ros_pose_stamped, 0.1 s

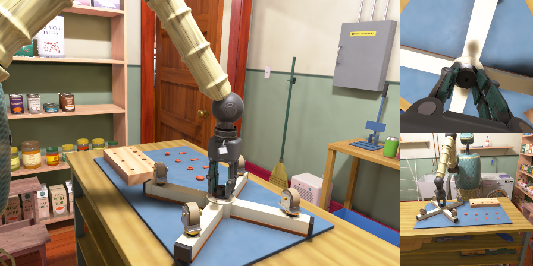R 698 -308 92, 1 0 -100, -52 85 0, 38. Base. Camera 205 -921 449, 54 81 -25, 84 -54 5
pose: {position: {x: 0.6982, y: -0.3079, z: 0.0923}, orientation: {x: -0.272, y: 0.962, z: 0.001, w: 0.003}}
gripper: {position: 0.0380}
base: {forward: 0.0000, left: 0.0000, turn_left: 0.000}

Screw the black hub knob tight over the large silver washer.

pose: {position: {x: 0.6979, y: -0.3074, z: 0.0920}, orientation: {x: -0.045, y: 0.999, z: 0.003, w: -0.003}}
gripper: {position: 0.0282}
